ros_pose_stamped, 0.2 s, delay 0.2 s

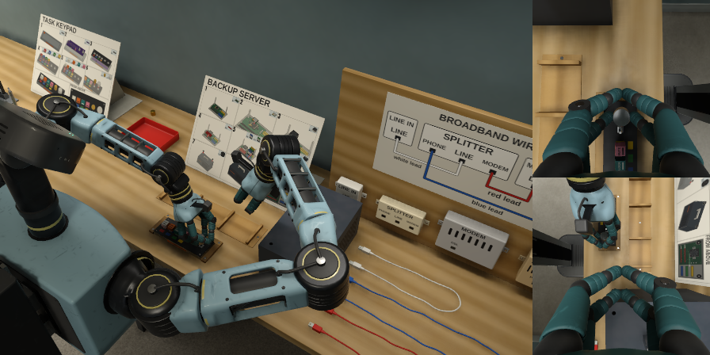R 454 -148 1010, -2 39 -92, 100 0 -2, 0, tips 19 -6 130, 19 7 130, -19 6 130, -19 -7 130. L 398 -40 864, -1 -42 -91, -100 2 1, 0, tips 19 8 130, 19 -6 130, -19 -18 131, -19 19 131. Base. Camera -215 -634 1872, 61 39 -69, 54 -84 0
right_pose: {position: {x: 0.4538, y: -0.1481, z: 1.0102}, orientation: {x: -0.694, y: -0.692, z: -0.135, w: 0.148}}
right_gripper: {position: 0.0000}
right_thumb: {thumb_x: 0.0186, thumb_y: -0.0058, thumb_z: 0.1302}
right_index: {index_x: 0.0186, index_y: 0.0074, index_z: 0.1302}
right_middle: {middle_x: -0.0186, middle_y: 0.0057, middle_z: 0.1302}
right_ring: {ring_x: -0.0186, ring_y: -0.0074, ring_z: 0.1304}
left_pose: {position: {x: 0.3981, y: -0.0400, z: 0.8635}, orientation: {x: 0.686, y: -0.696, z: 0.148, w: 0.155}}
left_gripper: {position: 0.0000}
left_thumb: {thumb_x: 0.0185, thumb_y: 0.0075, thumb_z: 0.1304}
left_index: {index_x: 0.0186, index_y: -0.0057, index_z: 0.1305}
left_middle: {middle_x: -0.0186, middle_y: -0.0180, middle_z: 0.1310}
left_ring: {ring_x: -0.0186, ring_y: 0.0188, ring_z: 0.1309}
base: {forward: 0.0000, left: 0.0000, turn_left: 0.000}

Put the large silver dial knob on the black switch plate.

right_pose: {position: {x: 0.4537, y: -0.1482, z: 1.0102}, orientation: {x: -0.694, y: -0.692, z: -0.134, w: 0.147}}
right_thumb: {thumb_x: 0.0186, thumb_y: -0.0038, thumb_z: 0.1296}
right_index: {index_x: 0.0186, index_y: 0.0036, index_z: 0.1286}
right_middle: {middle_x: -0.0186, middle_y: 0.0026, middle_z: 0.1287}
right_ring: {ring_x: -0.0186, ring_y: -0.0035, ring_z: 0.1291}
left_pose: {position: {x: 0.3993, y: -0.0380, z: 0.8579}, orientation: {x: 0.684, y: -0.693, z: 0.159, w: 0.164}}
left_thumb: {thumb_x: 0.0185, thumb_y: 0.0050, thumb_z: 0.1294}
left_index: {index_x: 0.0186, index_y: -0.0024, index_z: 0.1285}
left_middle: {middle_x: -0.0186, middle_y: -0.0119, middle_z: 0.1290}
left_ring: {ring_x: -0.0186, ring_y: 0.0127, ring_z: 0.1290}
